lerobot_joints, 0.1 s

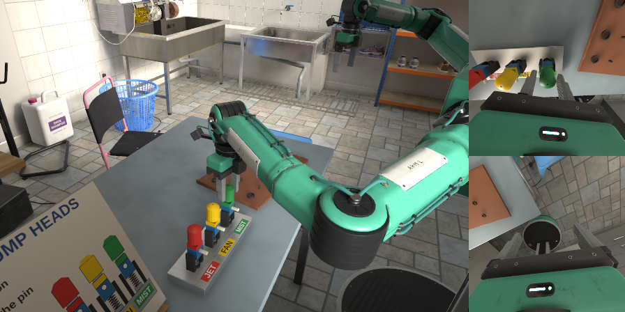R joints 112 39 -90 101 -70 100 -116, 549 -171 317, 0 0 -100, 0 -100 0, 110. L joints 64 81 -60 105 88 -94 26, 497 519 127, 0 -1 -100, 5 -100 1, 42. Torso joints 553. Camera 30 1045 642, 56 -66 -50, -75 -66 3
{"right_j1.pos": 112.5, "right_j2.pos": 39.5, "right_j3.pos": -90.4, "right_j4.pos": 101.5, "right_j5.pos": -70.1, "right_j6.pos": 100.0, "right_j7.pos": -116.3, "right_grip.pos": 100, "left_j1.pos": 63.9, "left_j2.pos": 81.2, "left_j3.pos": -60.2, "left_j4.pos": 104.9, "left_j5.pos": 87.6, "left_j6.pos": -94.4, "left_j7.pos": 25.7, "left_grip.pos": 38, "t1.pos": 553.4}

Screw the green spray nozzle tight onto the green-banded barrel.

{"right_j1.pos": 112.5, "right_j2.pos": 39.5, "right_j3.pos": -90.4, "right_j4.pos": 101.5, "right_j5.pos": -70.1, "right_j6.pos": 100.0, "right_j7.pos": -116.3, "right_grip.pos": 100, "left_j1.pos": 62.9, "left_j2.pos": 81.2, "left_j3.pos": -59.3, "left_j4.pos": 105.1, "left_j5.pos": 87.4, "left_j6.pos": -94.2, "left_j7.pos": 51.9, "left_grip.pos": 38, "t1.pos": 553.4}
